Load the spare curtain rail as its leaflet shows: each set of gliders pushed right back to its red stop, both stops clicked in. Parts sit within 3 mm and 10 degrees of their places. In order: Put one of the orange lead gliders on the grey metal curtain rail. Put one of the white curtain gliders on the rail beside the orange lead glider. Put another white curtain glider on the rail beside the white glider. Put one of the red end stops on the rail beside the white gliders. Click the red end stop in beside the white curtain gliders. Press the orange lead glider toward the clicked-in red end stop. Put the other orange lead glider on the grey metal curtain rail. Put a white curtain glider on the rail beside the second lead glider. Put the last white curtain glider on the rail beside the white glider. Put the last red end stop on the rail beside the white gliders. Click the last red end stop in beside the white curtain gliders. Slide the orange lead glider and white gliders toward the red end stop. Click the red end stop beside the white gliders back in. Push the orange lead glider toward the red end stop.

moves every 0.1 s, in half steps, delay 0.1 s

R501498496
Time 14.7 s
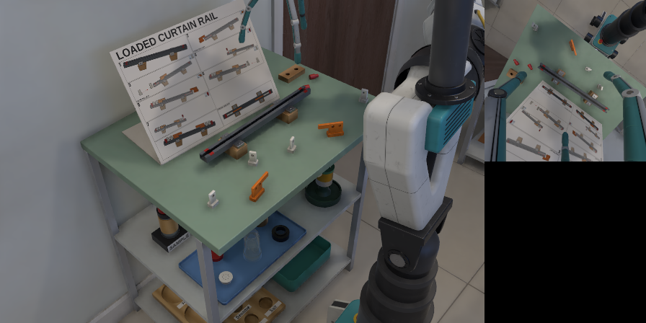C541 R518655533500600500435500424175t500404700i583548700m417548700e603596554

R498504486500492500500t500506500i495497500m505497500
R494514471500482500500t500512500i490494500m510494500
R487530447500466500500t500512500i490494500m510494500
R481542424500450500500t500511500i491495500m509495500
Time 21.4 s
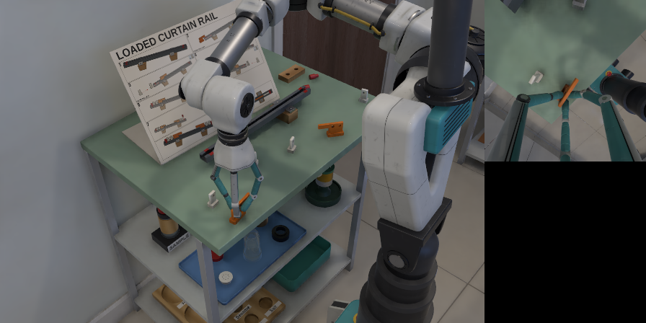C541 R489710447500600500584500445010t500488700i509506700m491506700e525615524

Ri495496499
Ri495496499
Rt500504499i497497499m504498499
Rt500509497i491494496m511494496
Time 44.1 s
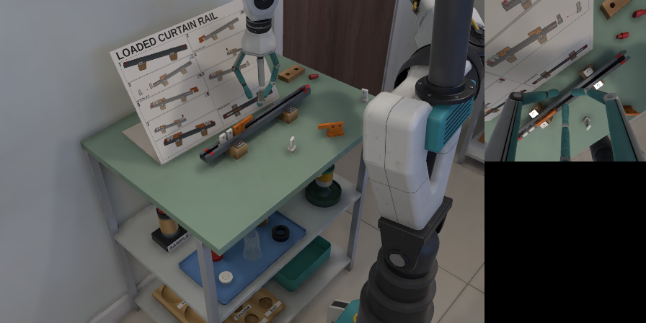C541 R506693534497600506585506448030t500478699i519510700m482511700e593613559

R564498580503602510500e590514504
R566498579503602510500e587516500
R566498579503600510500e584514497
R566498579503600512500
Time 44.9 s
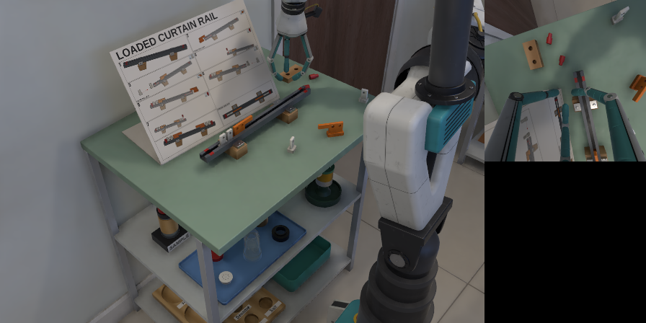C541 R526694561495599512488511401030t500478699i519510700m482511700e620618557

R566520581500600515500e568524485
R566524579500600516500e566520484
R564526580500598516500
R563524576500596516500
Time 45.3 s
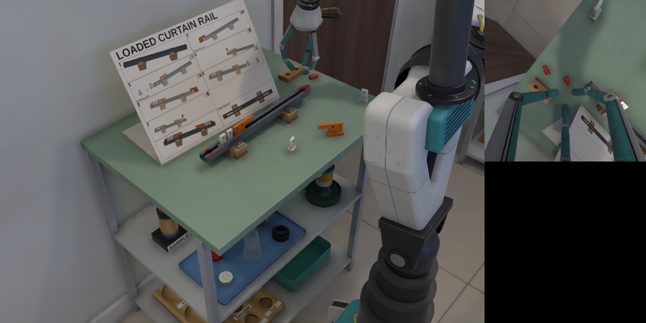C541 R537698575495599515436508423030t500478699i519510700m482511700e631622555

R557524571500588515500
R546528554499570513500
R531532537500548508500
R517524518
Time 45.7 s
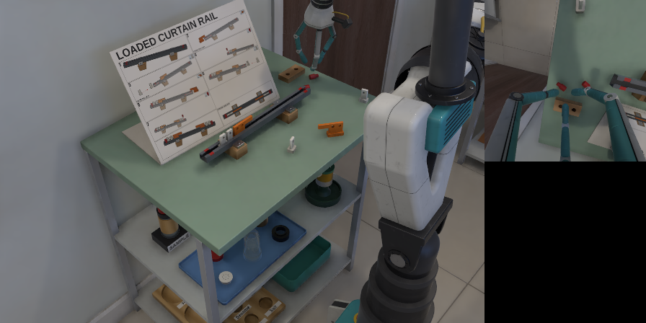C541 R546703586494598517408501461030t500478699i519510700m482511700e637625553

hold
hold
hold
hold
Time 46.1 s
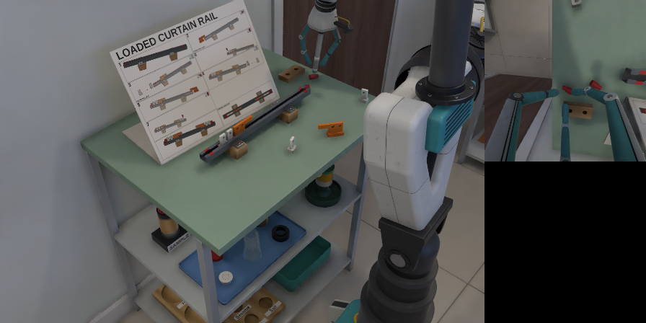C541 R547705588494598518405500467030t500478699i519510700m482511700e637626552

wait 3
R499496496
hold
hold
R499496498t500495500i499500500m501499500
R499496498
hold
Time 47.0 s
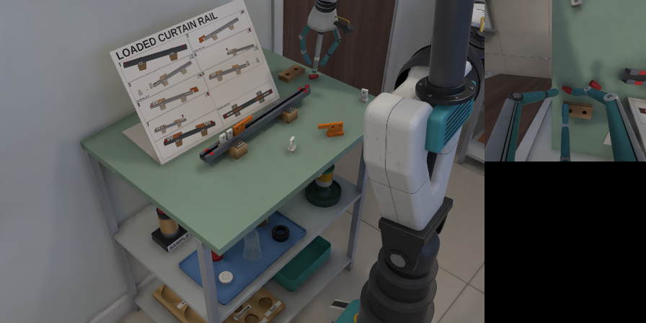C541 R547705588494598518405500467032t500474700i518510700m483510700e637626553

hold
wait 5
R499516496501502502500
R497536497
R497550497
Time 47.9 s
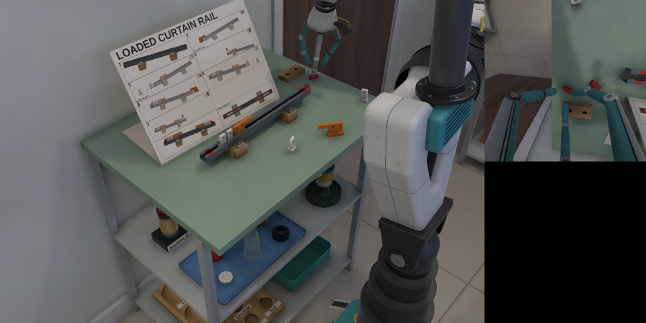C541 R547707588494598518405500468032t500473700i518510700m483510700e637626553

R498548499
R499532498
hold
hold
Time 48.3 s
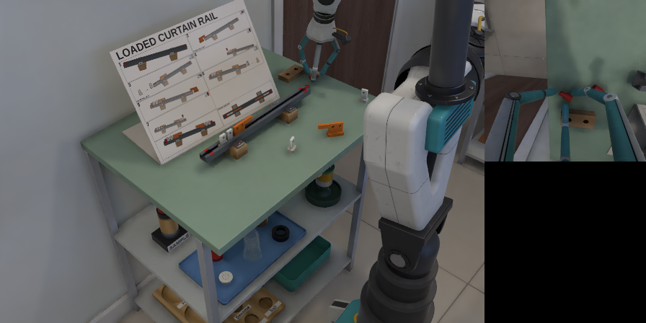C541 R547714588494598518405500468032t500473700i518510699m483510700e636628553

hold
Ri496497500m505497500
Ri497498501
Ri497498501m505497500
Ri496498501
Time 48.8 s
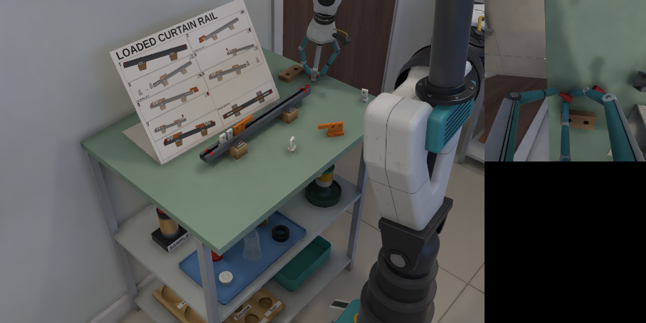C541 R547714588494598518405500468026t500473700i515508700m487508700e637628553

Ri495497500
Ri494497499m502499499
Ri494496498m504499498
Ri494497498m505499498
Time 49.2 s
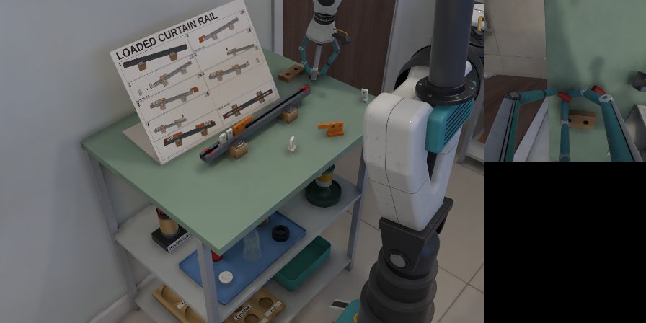C541 R547714588494598518405500468024t500473700i512506700m487507700e637628553

Ri495499498m507500498
Ri495501498m508500498
Ri496503498m510500498
Ri495504498
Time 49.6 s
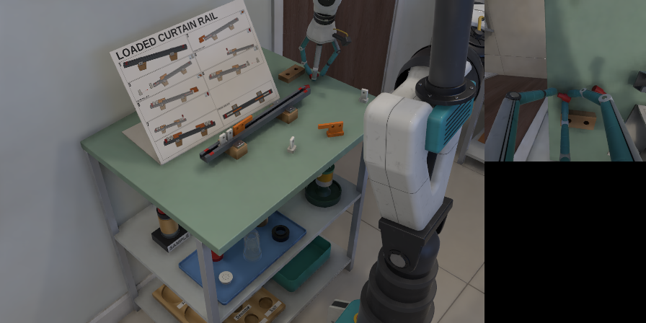C541 R547714588494598518405500468024t500473700i512506700m488507700e637628553

hold
hold
R502478493499486498500
R503458489498472494500
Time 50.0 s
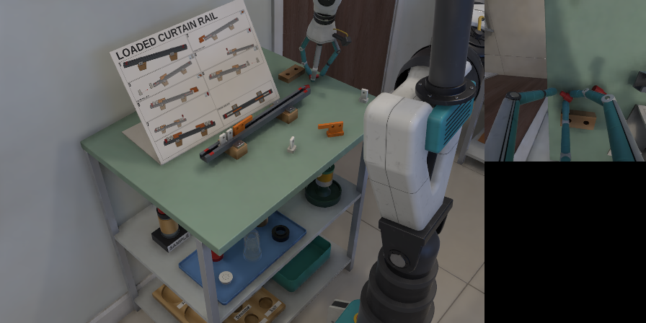C541 R547714588494598518405500468025t500473700i514510700m490507699e637628553

R507442481498448492500
R510438476495428489500e513488494
R513440471494414487500
R515442471492408488500
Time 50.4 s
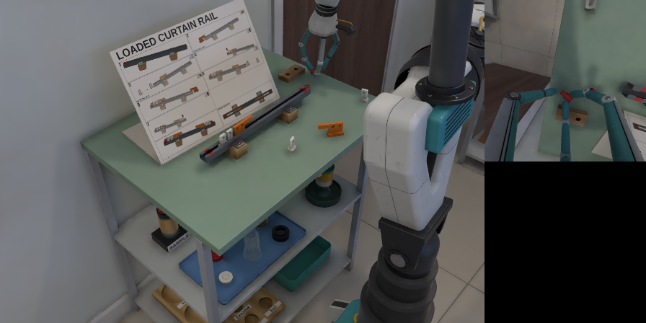C541 R548706585493599514419503442025t500473700i514511700m490507699e639626552

R514452469493406490500
R514462469491404490500
R514474469492404492500
R514482469492404494500
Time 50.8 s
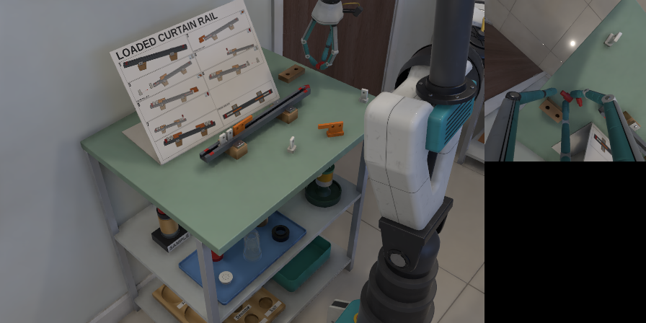C541 R550699580494600506459503409025t500473700i514511700m490507699e640626551

R514490469493404498500
R517494470494404500500
R515500471492402500500
R515508471492402502500e512504497
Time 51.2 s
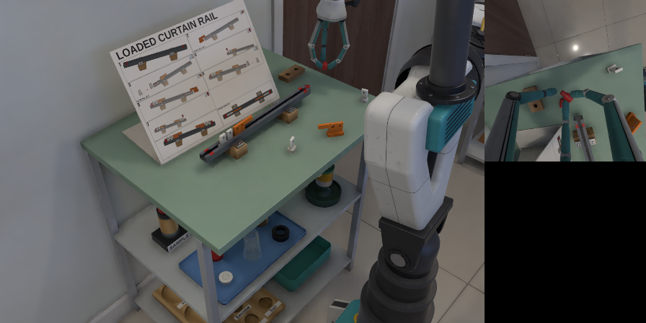C541 R553697575494600499512500401025t500473700i514511700m490507699e643627550

R514520469491404505500e511504495
R514528469491404507500
R514540469492404508500
R515550471493404510500
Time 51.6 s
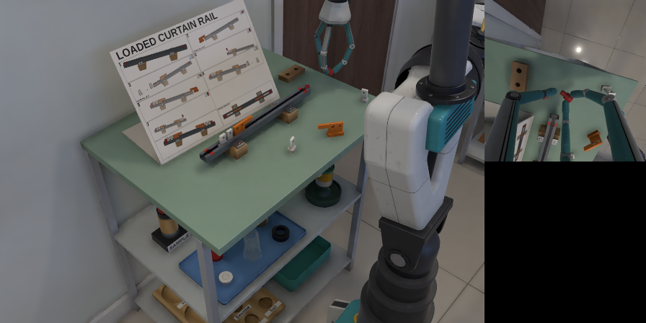C541 R555701570494599491562496421025t500473700i514511700m490507699e644628549

R513556471493410512500
R513554473493418512500
R511548478494438510500
R506538486496458507500
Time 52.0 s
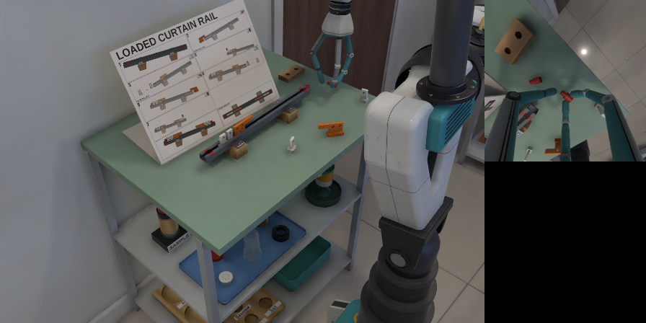C541 R557710566495599484592499460025t500473700i514511700m490507699e645630549

R504524491499478504500
hold
R501502496
hold
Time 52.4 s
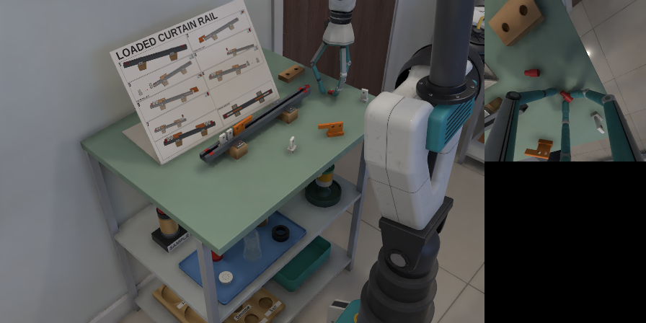C541 R558714564495598482596500473025t500473700i514511700m490507699e645631549

hold
hold
Rt500494500i503502500m496503500
Ri505503500m497502499
Rt500493500i505503500m497502499
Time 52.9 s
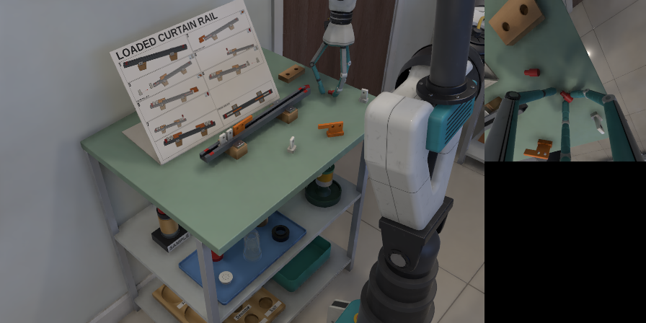C541 R558714564495598482596501473031t500469700i515512699m487509699e645631549

Rt500493500i505503501m495502500
Rt500495500m496502501
Ri503501502m498501501
Ri500500502
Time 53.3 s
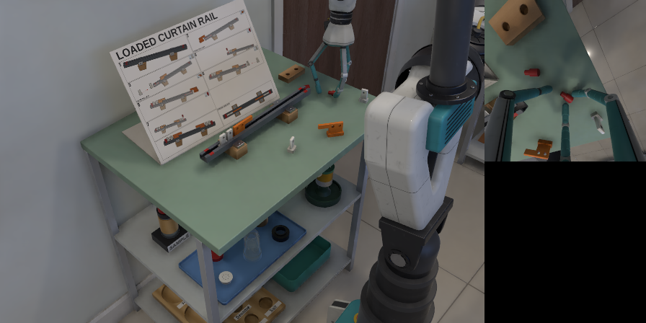C541 R558714564495598482596501473040t500462700i517513699m483510699e645631549

Ri499499501
Ri498498501
hold
Ri498498500
Ri500499500
Ri501500499
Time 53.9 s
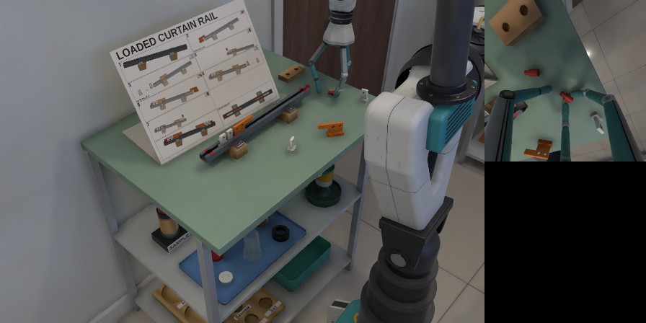C541 R558714565495598482596500473037t500462700i514511700m484510700e645631549

Ri503501499
R499498498501500502500i505502500
R503496497505500511500i505503501
R507496494513502523500i505503502
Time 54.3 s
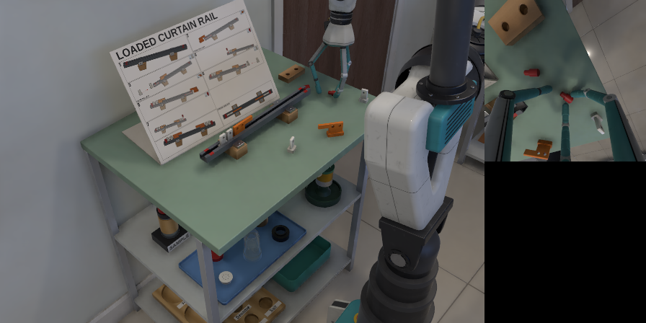C541 R558714564494598482596501473038t500462700i516512699m484510700e646631548

R510496493520504534500i504502502
R514496490524504541500i502501502
R514498490525504545500i500500502e606534412
R514500490526504547500i499498501e604542402
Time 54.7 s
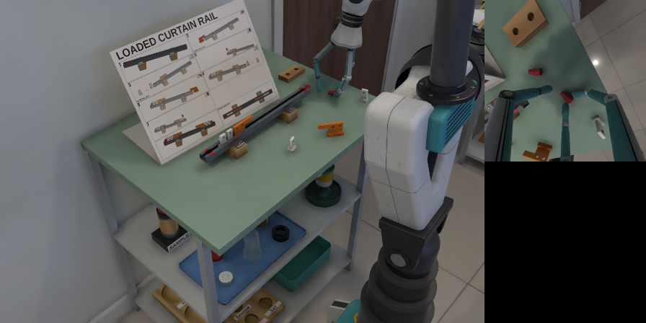C541 R558714564476597493594521473039t500462700i516513700m484510700e661635538

R512502490524506547500i499497501
R509502489524504547500
R509504489524504549500
R511504489526504547500e575548383
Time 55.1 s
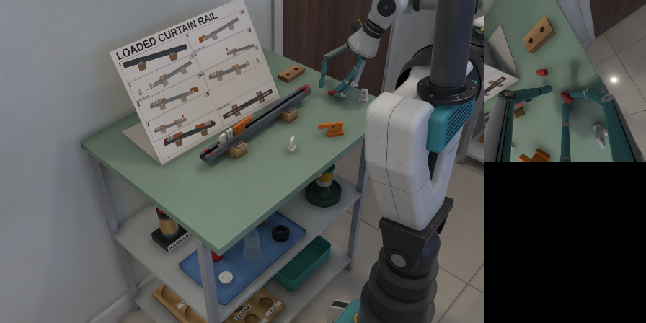C541 R558713564452588506584548475037t500462700i514509700m484510700e676641522

R512504490523504544500
R508504492518504534500
R505502495513504523500
R501500496
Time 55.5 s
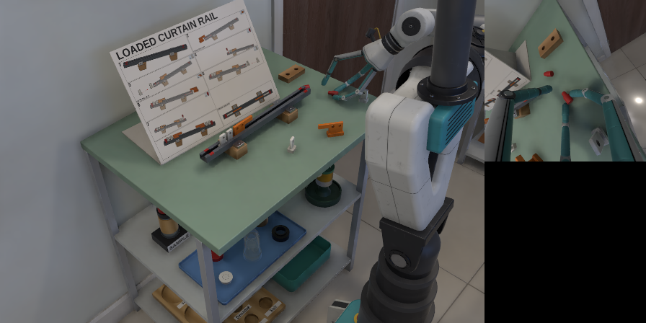C541 R559713564434573517571568481036t500462700i514509700m484510700e684648507

hold
R499498498501500502500m500501500
hold
hold
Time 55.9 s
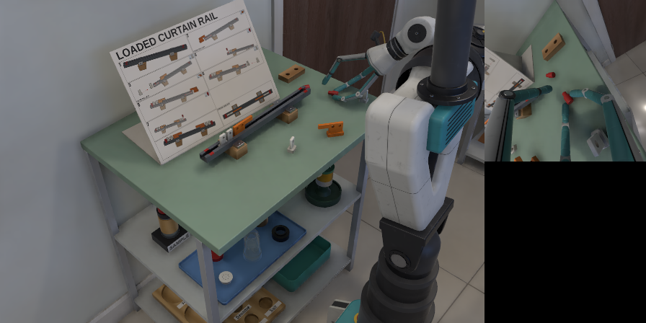C541 R559713564432570519568571481036t500462700i514509701m484510700e684648506

hold
hold
hold
Ri495494499m504497501
Ri494493498m503497501
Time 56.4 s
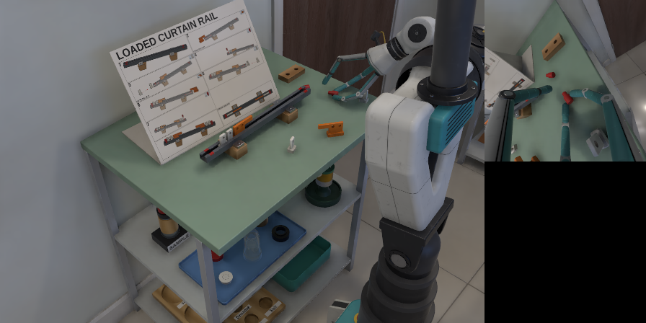C541 R559713564432570519568571481035t500462700i514508700m485510700e684648506

Ri495495498m503497501
Ri497500498m505496499
Ri497504499m507496498
Ri498507499m509496497
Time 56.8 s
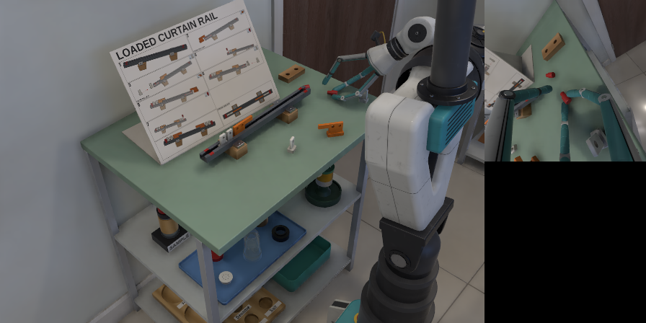C541 R559714564432570519568571481031t500462700i512504699m486506701e684648506

Ri498507500m509498497
Ri497505500m509500497
Ri494500500m508503498
hold
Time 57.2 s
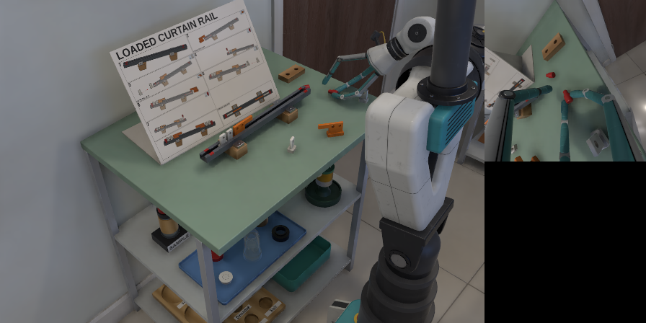C541 R559713564432570519568571481032t500462700i514510700m489505699e684648506

hold
Ri495500499m499500500
Rm498499500
hold
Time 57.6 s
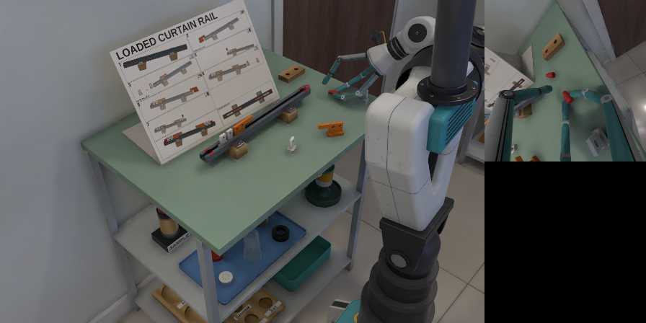C541 R559713564432570519568571481033t500462700i513509700m487507700e684648506

R496486495501498498500
R492462492503494495500m504499499
R478440481509486487500m507500499
R460428468518472474500i496499499m509501498e474474557
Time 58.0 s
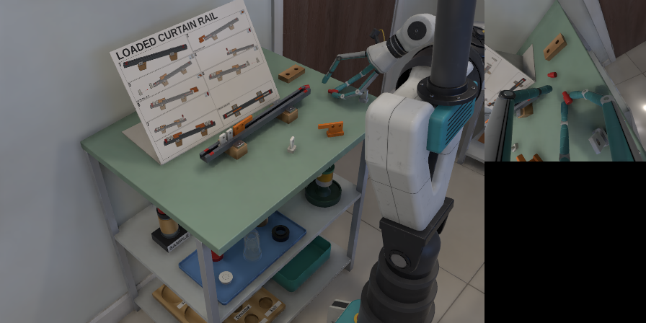C541 R558710563433572518570569484033t500462700i512511700m486506700e684647507

R444424455527460463500m510502498
R434424450531452456500i495499499m510501498
R429426447531446454500
R428430443528440453500m508499498
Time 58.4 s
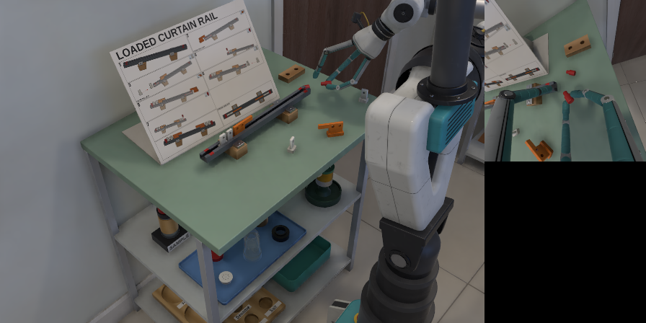C541 R549699556446583515584553513033t500462700i514511701m490508700e675640523

R423438439529434456500
R419448433530428460500
R414460429532422464500
R410472423531416469500e356438592
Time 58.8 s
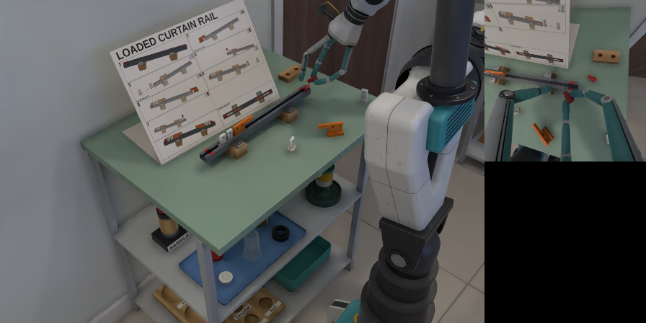C541 R538691546461591512581528553033t500462700i514511701m490508700e654631544

R408480422529412471500
R407484420528410474500
R407486420529408477500
R406490418531408485500
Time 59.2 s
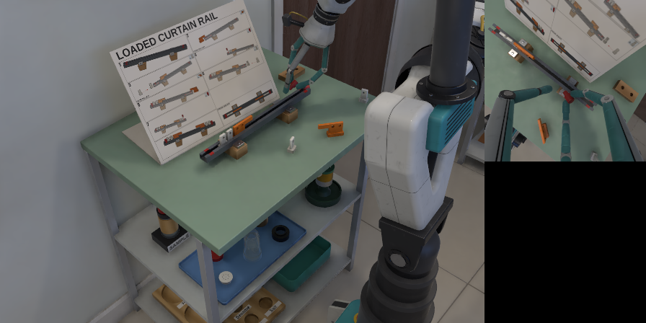C541 R523688534470595510547505588033t500462700i514511701m490508700e628621556

R409492420533408493500
R415494420535410500500e394470513
R420496421537414506500e406472506
R423500424540418510500e408474499
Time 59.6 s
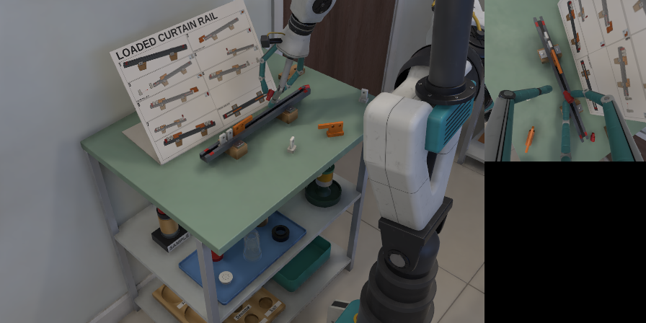C541 R508688522467594513498486599033t500462700i514511701m490508700e607615559

R423498424543420511500e410478498
R423500426547422512500e404478492
R423502426549422511500e399474489
R423508426552424508500
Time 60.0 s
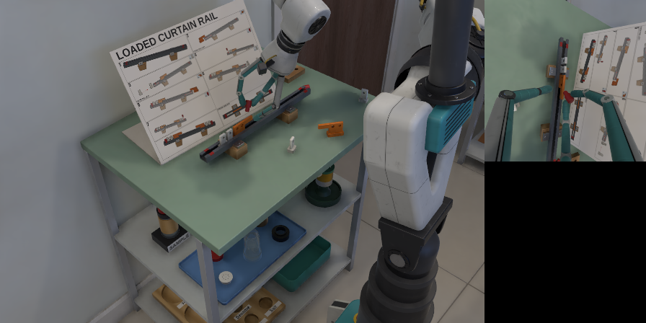C541 R495687510455587519458461582033t500462700i514511701m490508700e590610558

R425516425554428508500
R426528427556430507500
R431538430556436507500
R434548433556440507500
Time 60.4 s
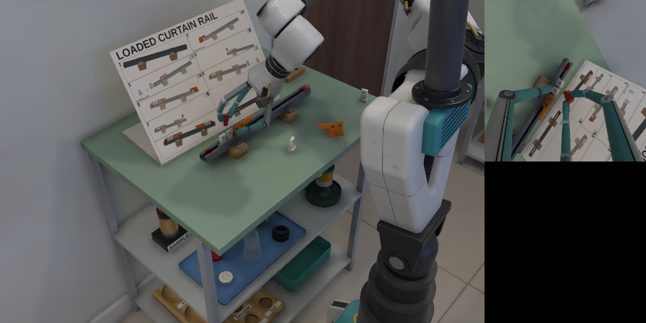C541 R482691499443579524434439544033t500462700i514511701m490508700e569606552

R445550445550450507500
R459550457538464504500
R475540472524478504500
hold
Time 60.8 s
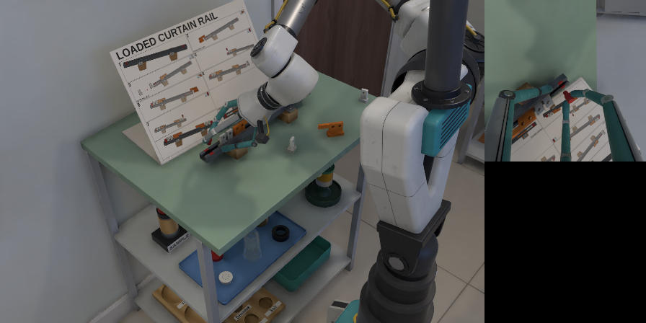C541 R473699492435571527429431512033t500462700i514511701m490508700e552608546

hold
hold
R501500498502500499500
hold
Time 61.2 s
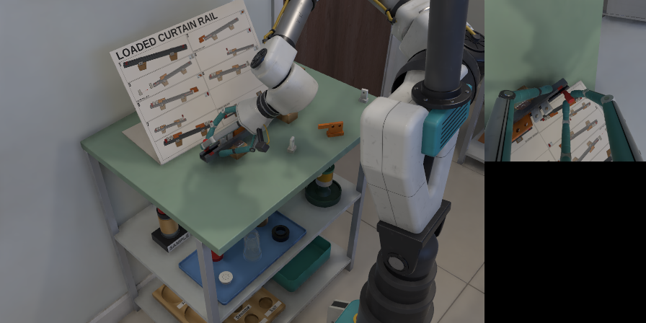C541 R473700492434570527429430510033t500462700i514511701m490508700e551609545

hold
hold
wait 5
R504500499495500497500
R506502500492500494500
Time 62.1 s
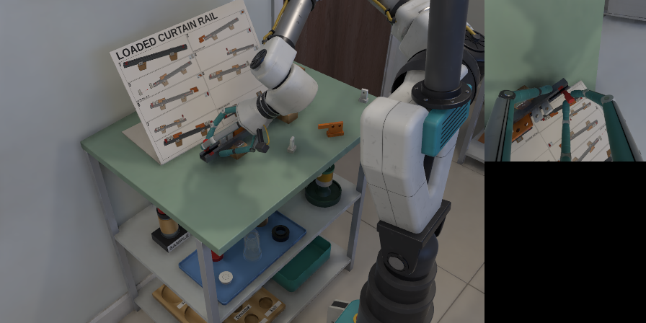C541 R473700492434570528429430510033t500462700i514511701m490508700e551609545

R506506500492500494500
R506510498
R503516497
R501520498
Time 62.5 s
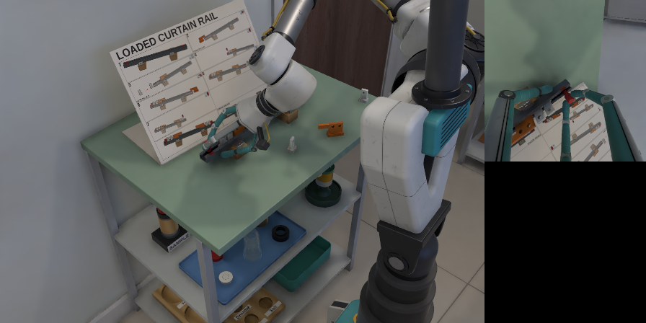C541 R474702492436573525427433512033t500462700i514511701m490508700e553610546

hold
R499508498
hold
hold
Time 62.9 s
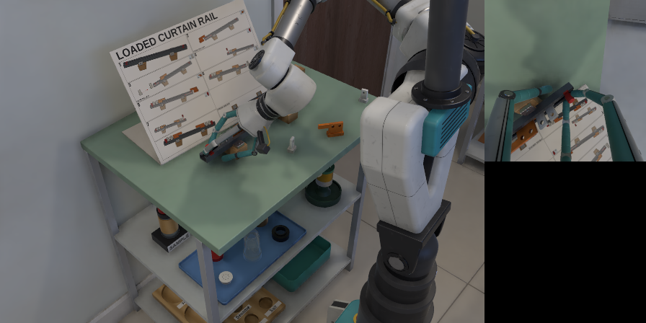C541 R474704492436573525427433512033t500462700i515512701m491508699e552611546

hold
Ri505503500m497502499
hold
Ri504502499m496502499
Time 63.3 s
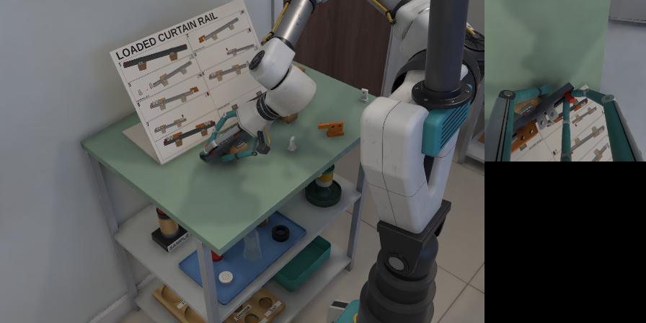C541 R474704492437573525427433512037t500462700i518514701m489509699e552611546

Ri503501499m494502500
Ri501499499m493502501
Ri501498499m493502501
hold
